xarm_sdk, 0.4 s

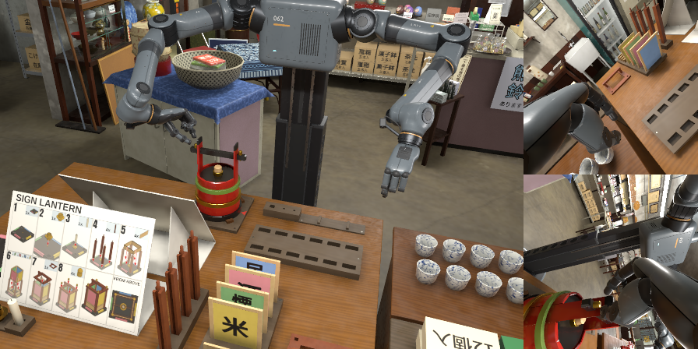R 465 -261 285, -8 65 -75, -93 22 29, 8, tips 16 29 124, 25 64 125, 6 44 75, -13 41 66. L 555 391 274, 0 0 -100, -99 17 0, 7, tips 16 -30 123, 25 -63 125, 6 -44 75, -13 -40 66. Base. Camera 1661 328 938, -82 -23 -51, -29 96 4
right.set_servo_cartesian([464.5, -261.0, 285.1, 158.9, 36.1, -116.0])
right.set_gripper_position(74)
right.move_thumb(16.2, 28.7, 123.6)
right.move_index(25.0, 63.5, 125.0)
right.move_middle(5.6, 43.5, 74.9)
right.move_ring(-13.1, 40.6, 66.2)
left.set_servo_cartesian([555.4, 391.4, 274.1, 179.8, -0.1, -99.8])
left.set_gripper_position(63)
left.move_thumb(16.3, -29.6, 123.0)
left.move_index(24.9, -62.9, 124.7)
left.move_middle(5.6, -43.6, 74.6)
left.move_ring(-13.1, -40.4, 66.3)
base.move(0.0, 0.0, 0.0)

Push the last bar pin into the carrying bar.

right.set_servo_cartesian([462.7, -258.0, 281.9, 159.2, 36.1, -116.0])
right.set_gripper_position(69)
right.move_thumb(16.3, 28.7, 123.6)
right.move_index(25.1, 63.5, 125.0)
right.move_middle(5.6, 43.6, 74.2)
right.move_ring(-13.2, 40.6, 66.3)
left.set_servo_cartesian([554.5, 391.6, 274.0, 179.8, -0.1, -99.8])
left.set_gripper_position(65)
left.move_thumb(16.3, -30.0, 123.0)
left.move_index(24.9, -63.0, 124.7)
left.move_middle(5.6, -43.6, 74.7)
left.move_ring(-13.2, -40.4, 66.3)
